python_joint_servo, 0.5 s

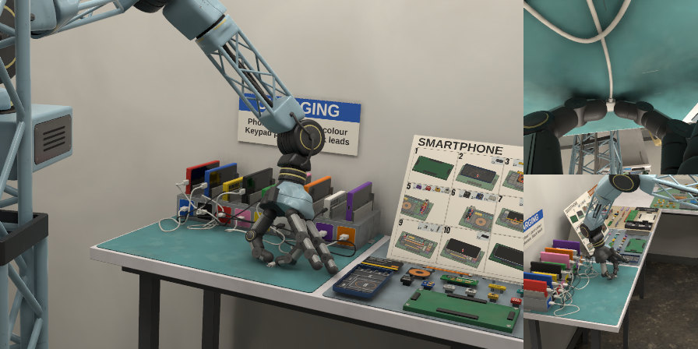R joints 16 72 -34 84 30 59 62, 538 -420 6, -40 13 -91, -48 -87 9, 7, tips 0 -17 157, 30 125 157, 0 14 160, -30 122 160. Torso joints 645. Camera -939 -542 495, 97 10 -20, 12 -99 5
arm.servo_j([0.273, 1.254, -0.598, 1.463, 0.520, 1.025, 1.086])
arm.gripper.move(0.007)
arm.move_thumb(0.000, -0.017, 0.157)
arm.move_index(0.030, 0.125, 0.157)
arm.move_middle(0.000, 0.014, 0.160)
arm.move_ring(-0.030, 0.122, 0.160)
torso.move(0.645)

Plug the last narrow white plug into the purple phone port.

arm.servo_j([0.272, 1.259, -0.599, 1.460, 0.520, 1.025, 1.090])
arm.gripper.move(0.000)
arm.move_thumb(0.000, -0.013, 0.155)
arm.move_index(0.030, 0.118, 0.163)
arm.move_middle(0.000, 0.004, 0.155)
arm.move_ring(-0.030, 0.118, 0.163)
